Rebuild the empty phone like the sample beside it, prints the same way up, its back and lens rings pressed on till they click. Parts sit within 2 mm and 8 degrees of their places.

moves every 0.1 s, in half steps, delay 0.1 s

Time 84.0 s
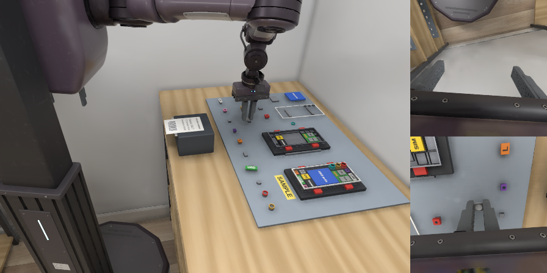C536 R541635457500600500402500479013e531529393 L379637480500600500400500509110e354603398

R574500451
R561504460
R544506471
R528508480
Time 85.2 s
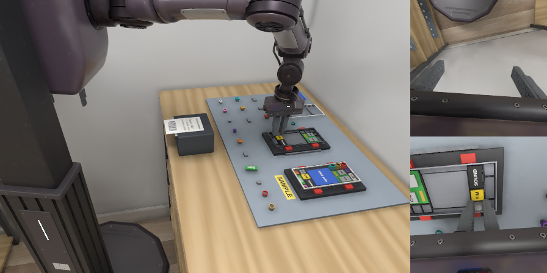C536 R562639444500600500402500479013e530528391 L379637480500600500400500508110e354604398

hold
R499498499
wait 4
R499498499500502500517
hold
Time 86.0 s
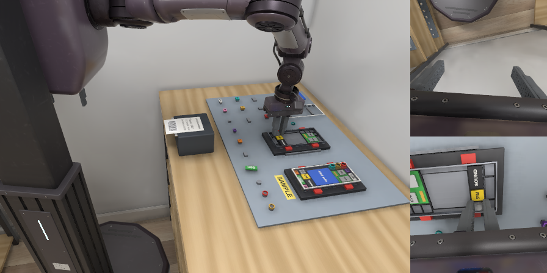C536 R562639444500600500402500479013e530528391 L379637480500600500400500508110e354604398

hold
hold
hold
hold
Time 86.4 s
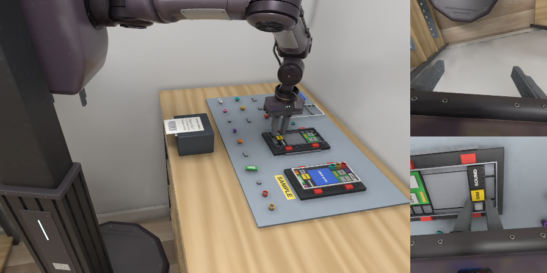C536 R562639444500600500402500480020e530528391 L379637480500600500400500508110e354604398

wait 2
R497498497
hold
R497490497
R496482496500496500520
R487478482500484500500
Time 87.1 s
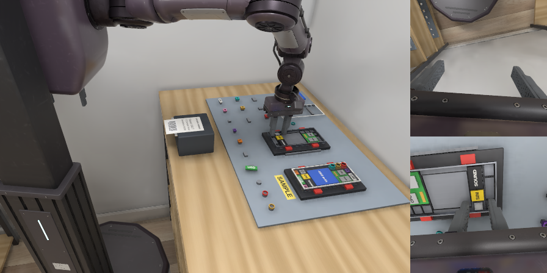C536 R562639444500600500402500480030e530528391 L379637480500600500400500508110e354604398

R476476465500468500500
R461478443500448500500
R448484426500432500500e460464442
R440488414500420500500
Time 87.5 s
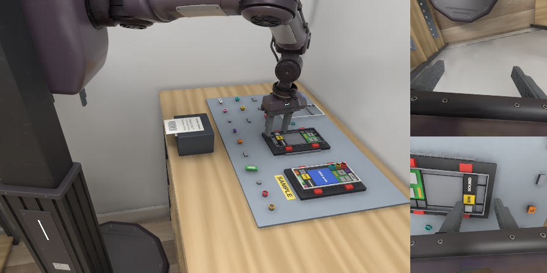C536 R557634436500600500410500457050e526523384 L379637480500600500400500508110e354604398

R437494411501414501500
R439500413500418500500
R444504421500424500500e453458470
R456508437500440500500
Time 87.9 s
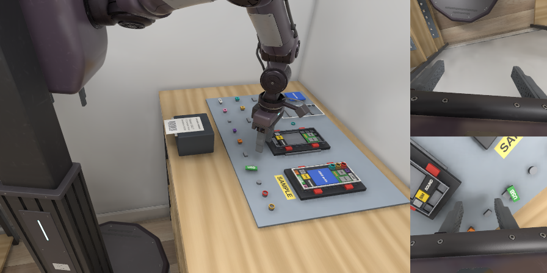C536 R544633417500600500452500412050e514511372 L379637480500600500400500508110e354603398

R468510453500456500500e483472499
R477512469500470500500e499476514
R487512482500482500500e506486516
R493506493
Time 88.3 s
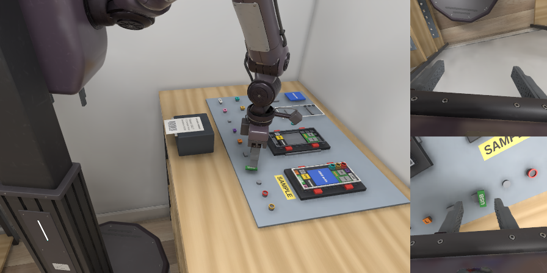C536 R536635407501600500486500401050e510505371 L379637480500600500400500508110e354604398

hold
hold
hold
R500512500500496500477
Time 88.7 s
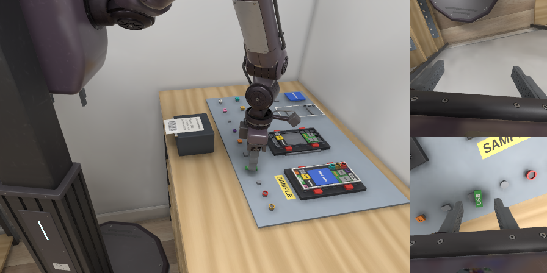C536 R536636406501600500489500401050e510504372 L379637480500600500400500509110e354604398

R500524500500494500500
R500522500
R499514499
R499508499500500500500
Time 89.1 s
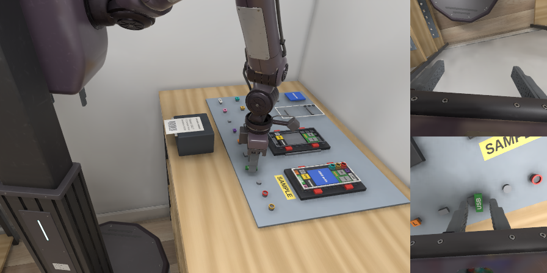C536 R536641406500600500492500400028e513507373 L379637480500600500400500508110e354604398

R497506500
R497504500
hold
hold
